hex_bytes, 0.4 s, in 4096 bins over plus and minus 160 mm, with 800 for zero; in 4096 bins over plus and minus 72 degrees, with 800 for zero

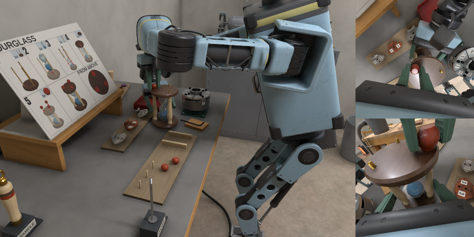R -59 488 1016, 35 48 -81, -92 0 -40, 88. L -90 385 1001, -1 100 1, 89 0 46, 23. Base. Camera 559, 0 47 88, 100 -1 0

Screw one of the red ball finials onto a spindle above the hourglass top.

8008008008008008004448008008007FE80079CAD7800800800
